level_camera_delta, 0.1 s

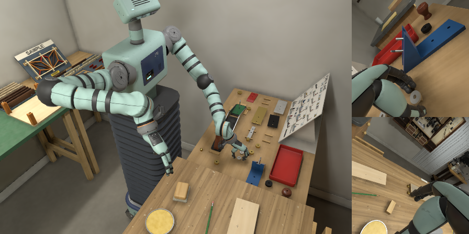R -74 661 579, 0 100 0, 52 0 -85, 81, tips 13 -10 103, 18 89 104, 3 90 105. L 285 1064 945, 0 100 0, -97 0 24, 34, tips 13 -16 104, 20 -63 105, 5 -62 105. Base. Camera 1081, -3 63 77, 100 5 0

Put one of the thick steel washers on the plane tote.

L500500500500499500494t500496500i500504500m500504500 B500500500
